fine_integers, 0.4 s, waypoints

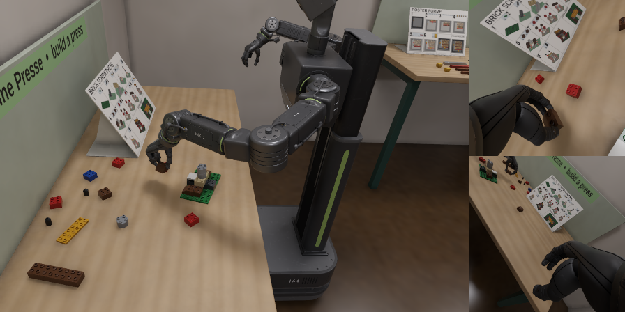R 200 -480 202, 0 0 -100, 95 32 0, 34, tips 13 16 105, 20 62 105, 6 63 105, -8 34 55, -18 32 50. L 556 219 85, -9 6 -99, -85 51 11, 26, tips 12 -20 104, 21 -58 105, 5 -59 105, -8 -35 48, -18 -35 43. Base. Camera 427 1118 737, -10 -82 -56, -100 6 8
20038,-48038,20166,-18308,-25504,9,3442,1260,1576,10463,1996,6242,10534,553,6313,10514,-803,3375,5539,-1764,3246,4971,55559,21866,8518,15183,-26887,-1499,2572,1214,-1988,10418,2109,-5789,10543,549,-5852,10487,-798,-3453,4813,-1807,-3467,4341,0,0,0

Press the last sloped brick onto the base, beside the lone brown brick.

20050,-48033,20168,-18321,-25520,13,3485,1246,1578,10459,1995,6259,10532,555,6317,10511,-806,3381,5545,-1786,3286,4938,49504,19384,8941,6429,-30484,-1467,1120,1646,-5272,9014,1799,-3980,9940,433,-4208,9823,-899,-3544,4720,-1762,-3398,4383,-11,-16,5
